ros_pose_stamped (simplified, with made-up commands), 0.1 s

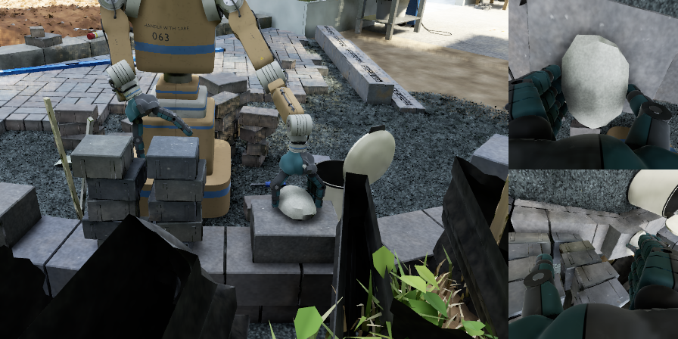R 570 7 558, 18 52 -84, -24 85 47, 156, tips 0 -96 181, 43 93 184, 14 93 184, -14 93 184, -43 93 184. L 672 473 399, 14 3 -99, 22 -98 0, 118, tips 0 74 181, 43 -70 184, 14 -70 184, -14 -70 184, -43 -70 184. Camera 1979 220 1218, -88 7 -47, 5 100 5
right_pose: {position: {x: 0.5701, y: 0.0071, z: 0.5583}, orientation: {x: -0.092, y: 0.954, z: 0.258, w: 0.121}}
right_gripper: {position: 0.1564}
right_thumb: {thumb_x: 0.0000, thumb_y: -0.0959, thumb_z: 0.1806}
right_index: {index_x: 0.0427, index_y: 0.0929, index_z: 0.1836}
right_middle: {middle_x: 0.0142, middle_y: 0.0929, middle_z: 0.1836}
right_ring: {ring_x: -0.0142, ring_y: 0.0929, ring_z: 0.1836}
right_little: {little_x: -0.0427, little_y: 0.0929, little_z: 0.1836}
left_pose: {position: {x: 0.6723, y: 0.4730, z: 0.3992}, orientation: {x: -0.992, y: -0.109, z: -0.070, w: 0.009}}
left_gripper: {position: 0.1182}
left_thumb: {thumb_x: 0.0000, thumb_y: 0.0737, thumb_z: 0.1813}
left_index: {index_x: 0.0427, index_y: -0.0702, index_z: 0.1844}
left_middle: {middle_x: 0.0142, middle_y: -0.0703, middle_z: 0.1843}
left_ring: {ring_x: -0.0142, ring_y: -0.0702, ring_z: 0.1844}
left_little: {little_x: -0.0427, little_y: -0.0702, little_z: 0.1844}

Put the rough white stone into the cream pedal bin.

right_pose: {position: {x: 0.5702, y: 0.0072, z: 0.5583}, orientation: {x: -0.092, y: 0.954, z: 0.258, w: 0.121}}
right_thumb: {thumb_x: 0.0000, thumb_y: -0.0958, thumb_z: 0.1806}
right_index: {index_x: 0.0427, index_y: 0.0928, index_z: 0.1837}
right_middle: {middle_x: 0.0142, middle_y: 0.0928, middle_z: 0.1837}
right_ring: {ring_x: -0.0142, ring_y: 0.0928, ring_z: 0.1837}
right_little: {little_x: -0.0427, little_y: 0.0928, little_z: 0.1837}
left_pose: {position: {x: 0.6623, y: 0.4821, z: 0.3944}, orientation: {x: -0.981, y: -0.186, z: -0.056, w: 0.015}}
left_gripper: {position: 0.1029}
left_thumb: {thumb_x: 0.0000, thumb_y: 0.0454, thumb_z: 0.1825}
left_index: {index_x: 0.0427, index_y: -0.0606, index_z: 0.1855}
left_middle: {middle_x: 0.0142, middle_y: -0.0606, middle_z: 0.1853}
left_ring: {ring_x: -0.0142, ring_y: -0.0606, ring_z: 0.1855}
left_little: {little_x: -0.0427, little_y: -0.0606, little_z: 0.1855}
